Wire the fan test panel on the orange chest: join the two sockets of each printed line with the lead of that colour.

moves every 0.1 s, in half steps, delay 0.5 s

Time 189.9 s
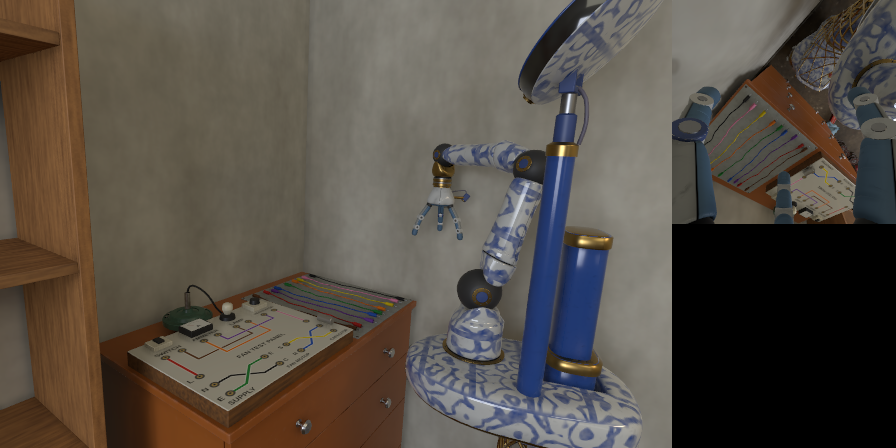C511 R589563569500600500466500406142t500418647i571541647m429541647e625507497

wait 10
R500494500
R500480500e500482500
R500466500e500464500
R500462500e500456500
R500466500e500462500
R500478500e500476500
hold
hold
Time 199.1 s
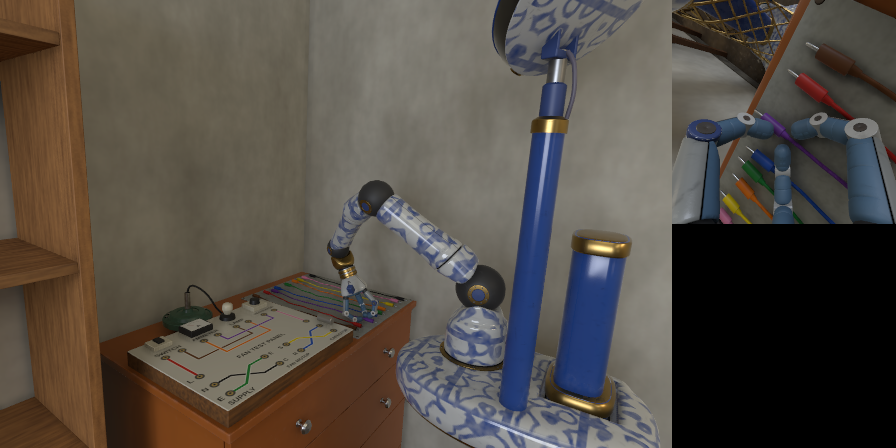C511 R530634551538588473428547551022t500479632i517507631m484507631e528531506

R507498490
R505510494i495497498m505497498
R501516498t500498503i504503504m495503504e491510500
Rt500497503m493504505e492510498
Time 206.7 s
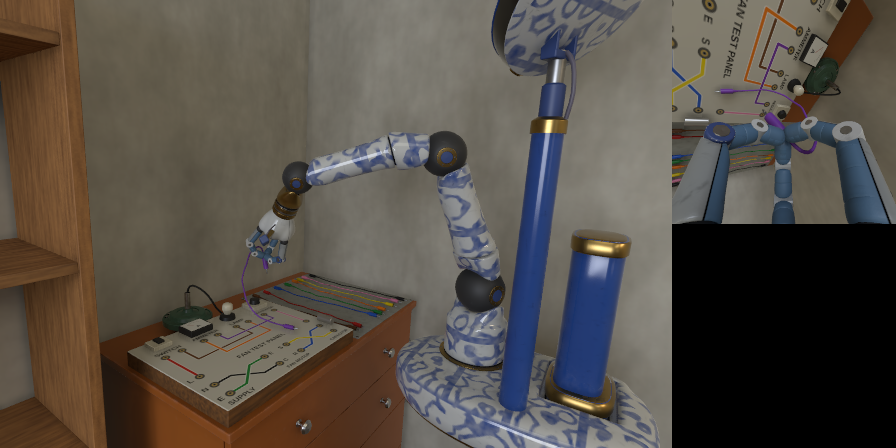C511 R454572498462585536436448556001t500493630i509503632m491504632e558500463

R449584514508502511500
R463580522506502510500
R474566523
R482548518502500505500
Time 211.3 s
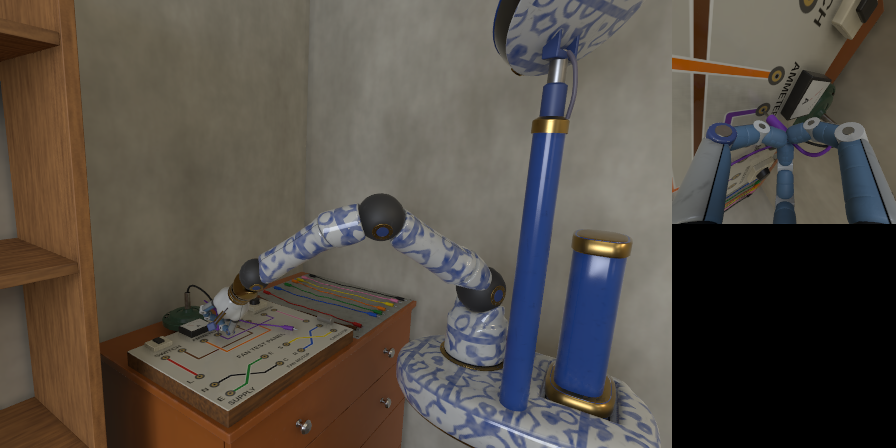C511 R424616501450569552450428548002t500495629i509506632m492507632e523533445

R501512498
R502516496
R500518500
R499520506
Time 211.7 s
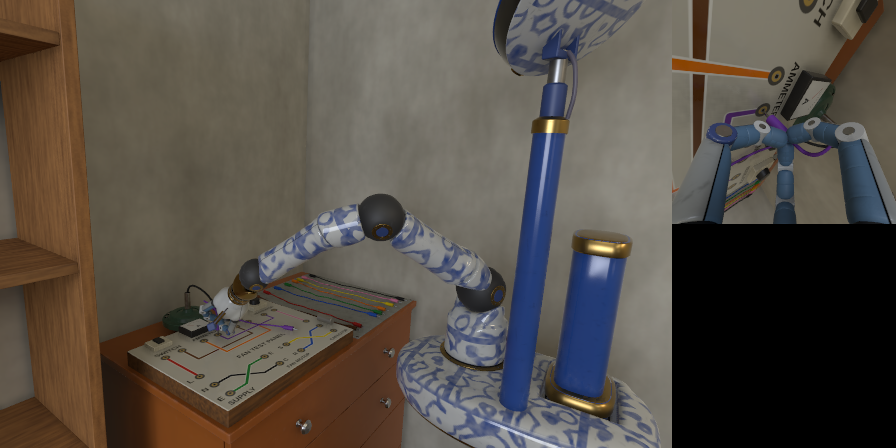C511 R424616501450569552450428548002t500495629i509506632m491507632e523533445

R498524508
R497526505
R498526504
hold
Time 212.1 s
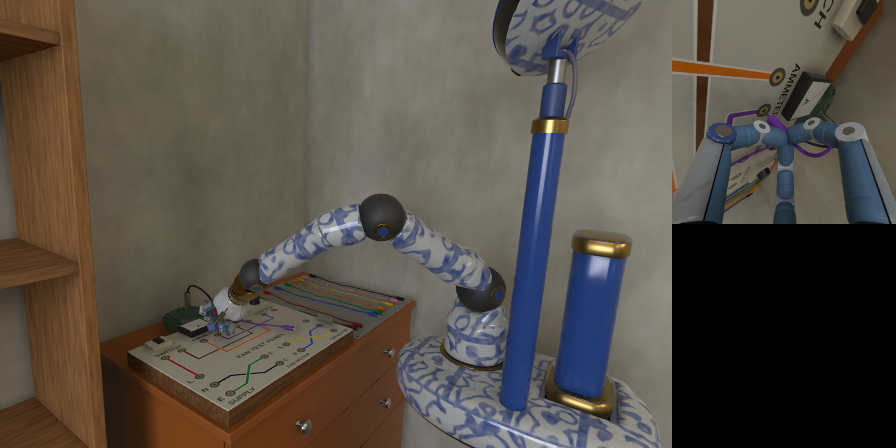C511 R425616500450569552450428548002t500495629i509506632m492507632e523533445

Rt500499501i492493495m507493496
Rt500498502i492493496m506493497
Rt500499501i491492495m506492496
hold
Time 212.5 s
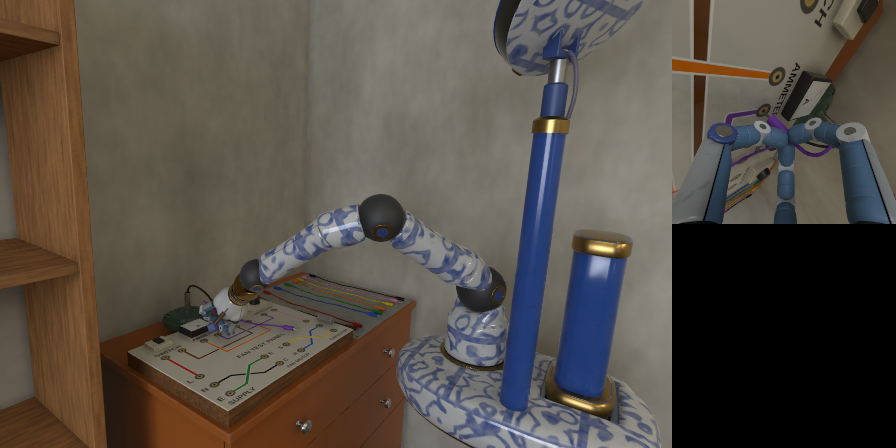C511 R424616501449569552450428548003t500495628i510508632m491508632e523534445

Ri495496496m503496497
Ri495497497m504497498
Rt500500502i499499501m501499502
Rt500502502i497498501m503498501
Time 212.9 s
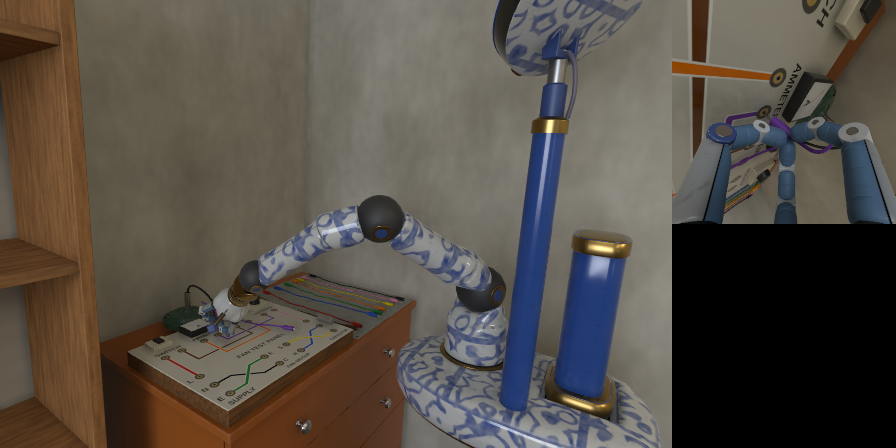C511 R424617501450569552450428548006t500494630i512509635m491509633e522534445

Rt500503501
Rt500501500i497498498m503498498
Rt500502498i495498496m504497497
R500496500t500499499i498499497m501499498
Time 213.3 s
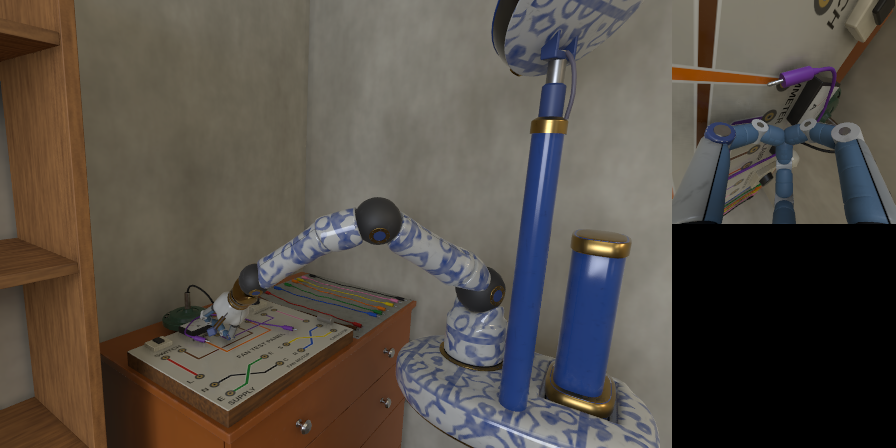C511 R424619501450570552450428548000t500493631i507504632m494504631e522535445

R500494500t500494499i504502498m496502498
R500494500t500491500i507504499m492504499
R503492499i507504500m493504500
R511480492
R520464485499500497500
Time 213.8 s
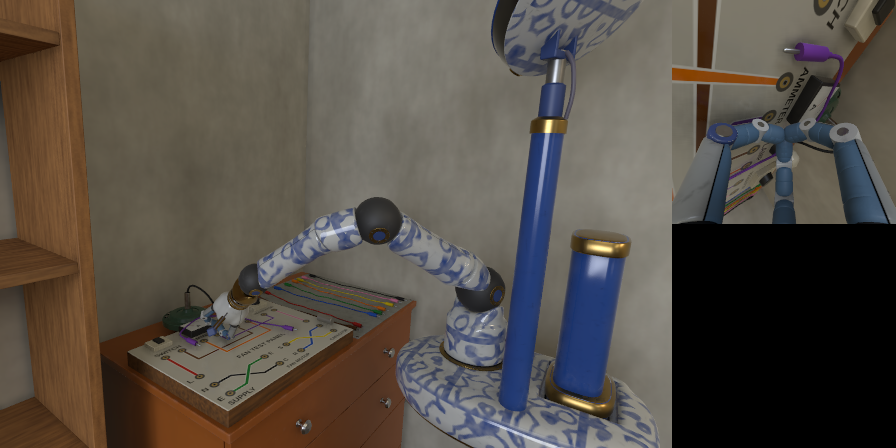C511 R424619501450570552450428548000t500493633i507504634m494504634e522535445

R530446488494500490500m499501500
R536434499487500481500
R537432511483500474500
R536438517481498471500
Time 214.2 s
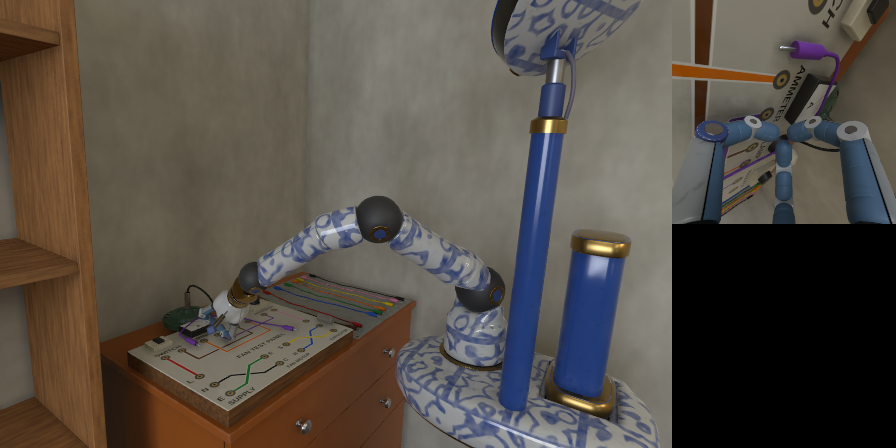C511 R424618501450570551450428549013t500485632i512507633m488507632e522534445

R533456518479496470500
R531474519481494471500
R529492518482492469500
R528506516480490468500
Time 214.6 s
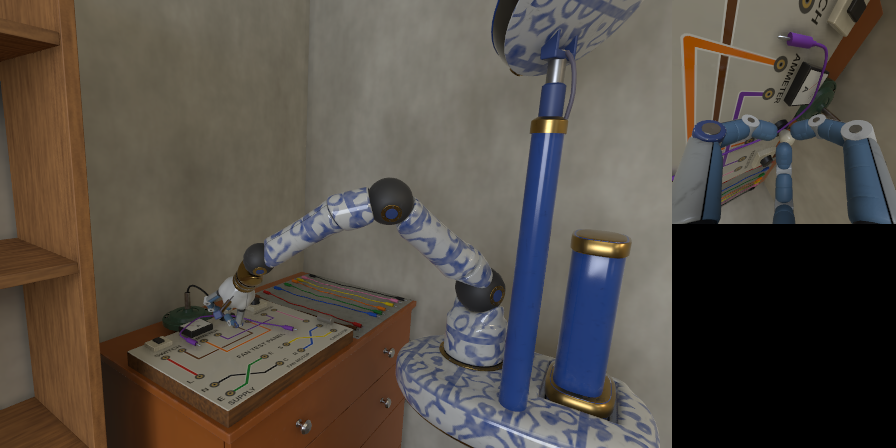C511 R429609498454574549446433551017t500483632i514508633m486508633e529523450

R525512517481488471500
R525512517481488471500
R525514517480490473500
R525514517480490473500
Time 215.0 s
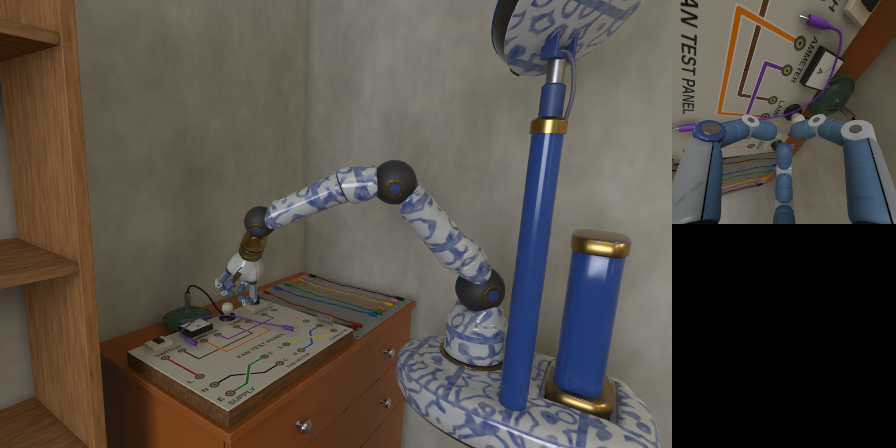C511 R439598502471589535431455557017t500483632i515508633m486508633e532516464

R527514517478488472500
R528516516477488474500
R532522517477490474500
R535530519479490474500
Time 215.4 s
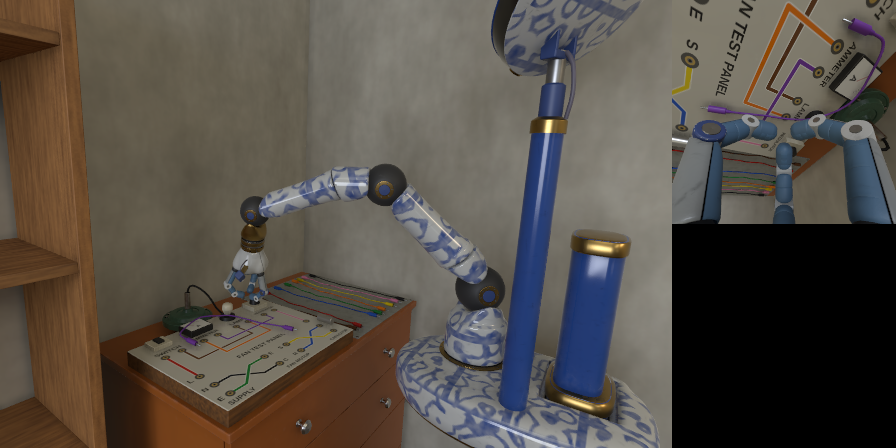C511 R445599505490597520419480555017t500483632i515508633m486508633e528520474

R540544523480490477500
R544552523481492480500
R538542518485496484500
R525528512491496491500
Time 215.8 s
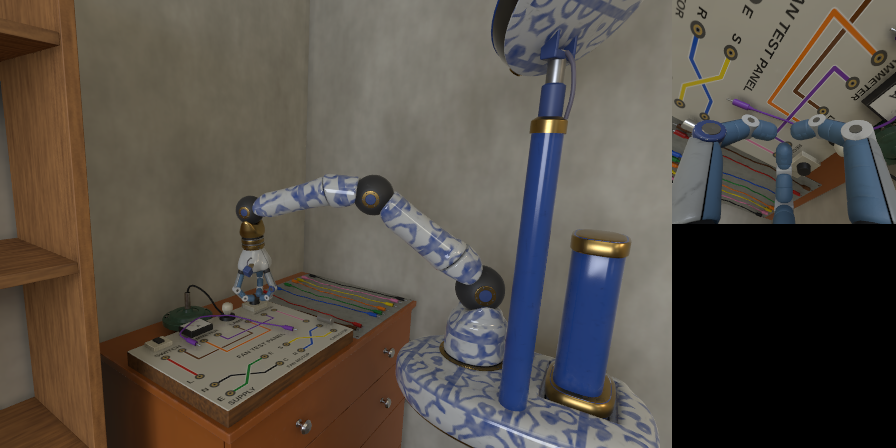C511 R452603508509599504413506549017t500483632i515508633m486508633e523527483

R513516506497498496500
hold
hold
hold
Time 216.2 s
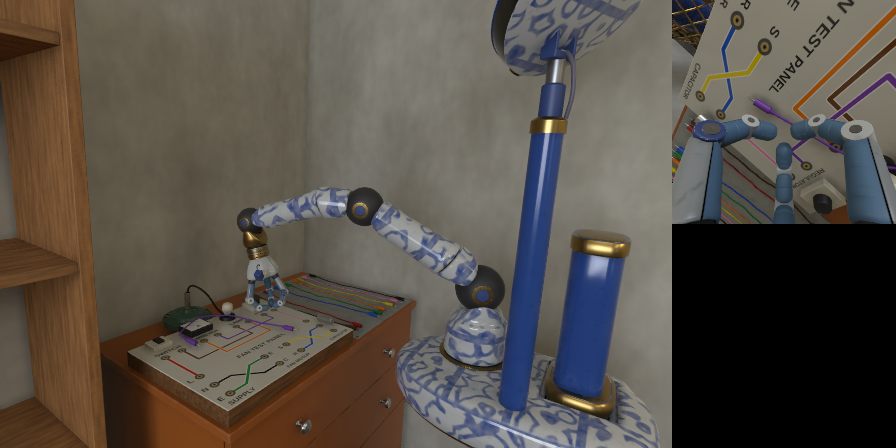C511 R461612512526596490413528540017t500483632i515508633m486508633e519535491

R505504498497500496500
R512512494495500491500
R518520491493502486500
R523526489493502483500
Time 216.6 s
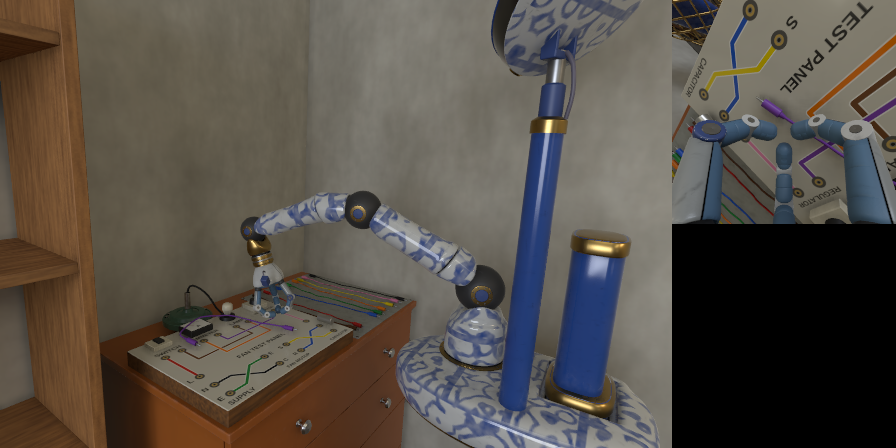C511 R464616514531594487413533537017t500483632i515508633m486508633e518537493

R517530493493500486500
R511532496497500492500
R505528498500500496500
R503518499
